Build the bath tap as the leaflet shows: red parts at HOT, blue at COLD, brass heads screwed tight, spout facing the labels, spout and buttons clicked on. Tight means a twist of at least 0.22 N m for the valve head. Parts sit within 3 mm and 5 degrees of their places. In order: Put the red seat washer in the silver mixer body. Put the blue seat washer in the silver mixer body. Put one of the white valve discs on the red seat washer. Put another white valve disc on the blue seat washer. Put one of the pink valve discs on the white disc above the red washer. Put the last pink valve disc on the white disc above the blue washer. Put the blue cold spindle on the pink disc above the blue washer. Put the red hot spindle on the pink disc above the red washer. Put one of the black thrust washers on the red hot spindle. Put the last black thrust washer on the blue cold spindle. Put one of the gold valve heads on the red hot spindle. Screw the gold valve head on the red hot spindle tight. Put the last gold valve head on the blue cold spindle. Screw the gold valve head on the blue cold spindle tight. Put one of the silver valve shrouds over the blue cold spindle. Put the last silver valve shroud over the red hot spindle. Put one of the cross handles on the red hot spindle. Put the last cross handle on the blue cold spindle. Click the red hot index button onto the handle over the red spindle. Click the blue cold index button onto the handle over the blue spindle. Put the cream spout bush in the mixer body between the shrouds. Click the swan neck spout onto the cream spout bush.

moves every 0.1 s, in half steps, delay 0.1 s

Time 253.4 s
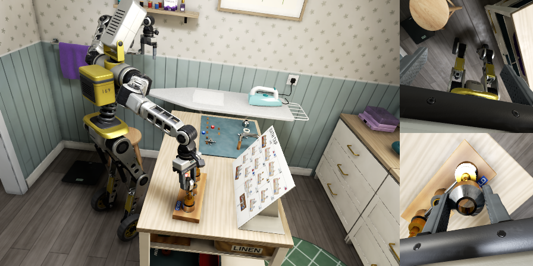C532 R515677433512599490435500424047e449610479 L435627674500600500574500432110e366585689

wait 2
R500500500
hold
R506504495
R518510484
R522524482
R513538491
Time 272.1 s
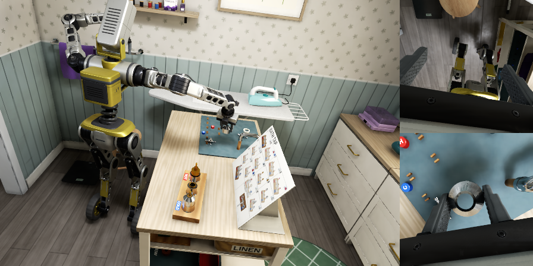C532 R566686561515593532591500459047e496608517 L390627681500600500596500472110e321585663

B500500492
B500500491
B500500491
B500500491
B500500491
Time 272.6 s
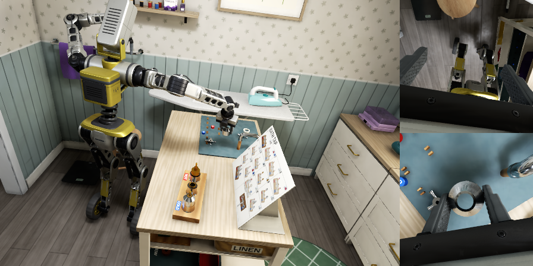C532 R565686555516593532590500456047e494608514 L393627681500600500595500469110e324585666

B500500491
B500500491
B500500491
B500500491
B500500491
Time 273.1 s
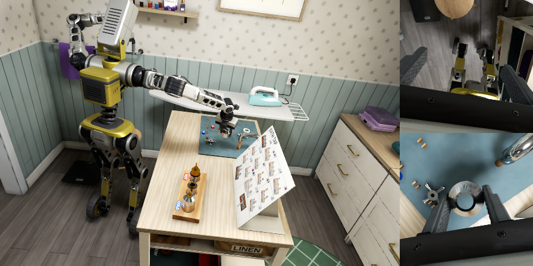C532 R565686550517593531588500453047e492608511 L397627681500600500594500466110e327585668

B500500491
B500500491
B500500492
B500500492
B500500492
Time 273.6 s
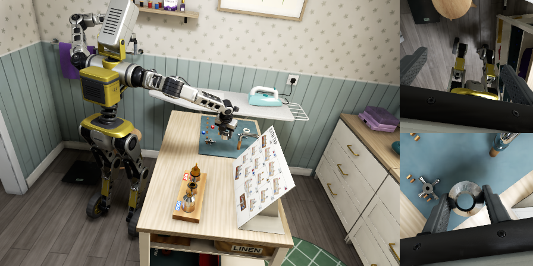C532 R564686545518593531587500450047e490608508 L400627681500600500593500463110e329585670

B500500493
B500500494
B500500494
B500500494
B500500494
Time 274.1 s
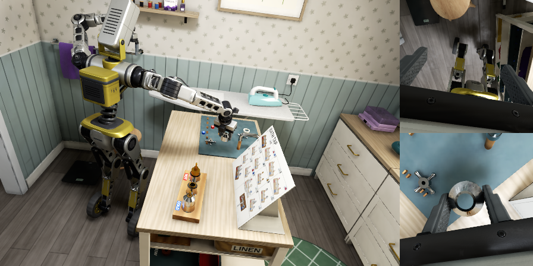C532 R563686540519593530585500448047e488608506 L402627681500600500592500460110e332585672

B500500495
B500500495
B500500496
B500500496
hold
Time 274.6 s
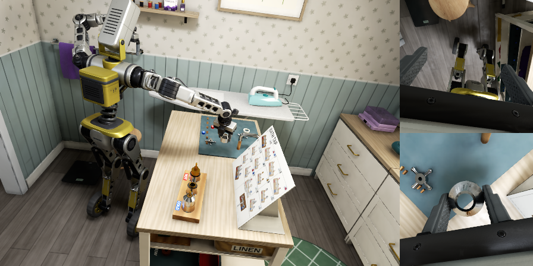C532 R562686537519593530584500446047e486608504 L404627681500600500591500459110e334585673

B500500498
hold
B500500499
hold
B500500498
B500500497
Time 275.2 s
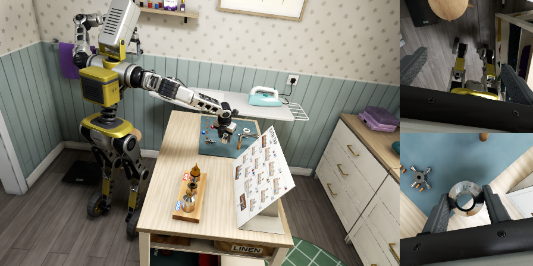C532 R562686537520593530584500446047e486608504 L405627681500600500591500458110e334585674

B500500495
B500500493
B500500491
B500500489
B500500488
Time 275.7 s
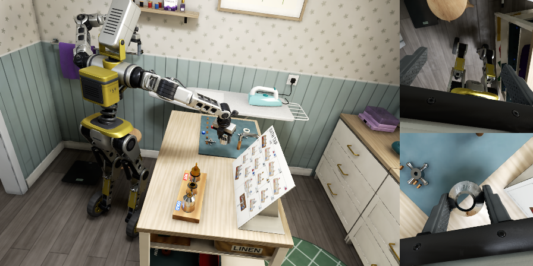C532 R560686532520593529583500444047e484608501 L407627680500600500590500456110e337585675

B500500486
B500500485
B500500484
B500500484
B500500483
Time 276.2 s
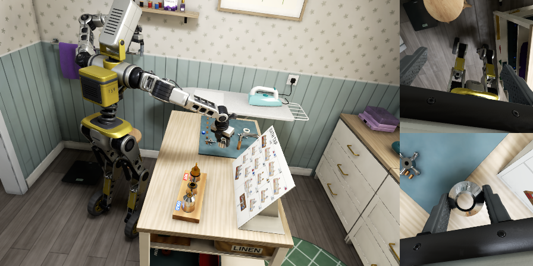C532 R558686524522593528580500439047e479608496 L413627680500600500587500451110e342585679

B500500482
B500500482
B500500483
B500500484
B500500484
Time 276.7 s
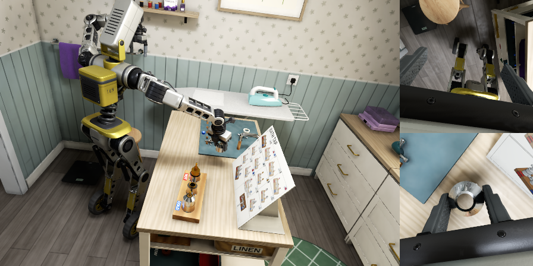C532 R554686514523593527576500435047e474608492 L419627679500600500584500446110e348585681

B500500485
B500500486
B500500487
B500500489
B500500491
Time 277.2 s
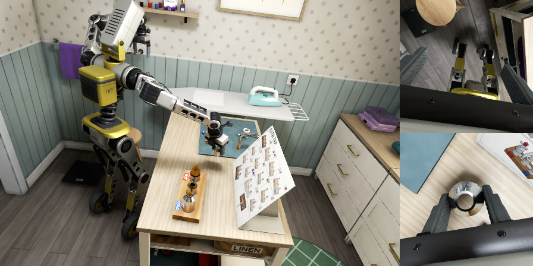C532 R550686506525593525572500431047e470608488 L424627677500600500581500442110e353585684

B500500492
B500500494
B500500497
B500500498
B500500489
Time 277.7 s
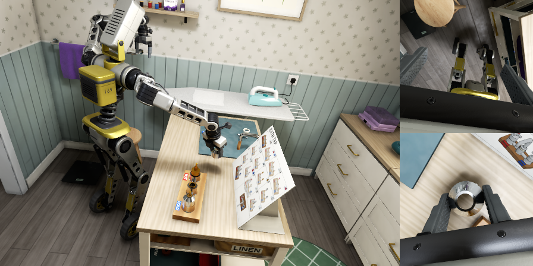C532 R548686502526593525570500429047e467608486 L426627677500600500580500440110e356585685

B500500473
R500500497 L501500499 B500500461
R499500496 B500500462
R499500499 B500500477
hold
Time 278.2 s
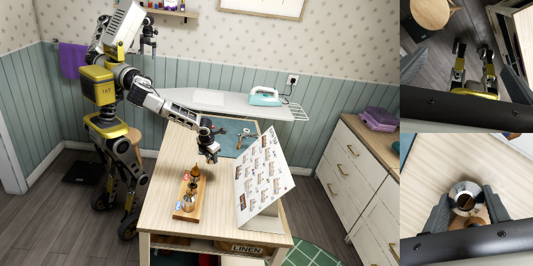C532 R539686486528593522562500422047e456608479 L437627673500600500573500432110e368585689

R501500504
L499500501
hold
hold
R499496499
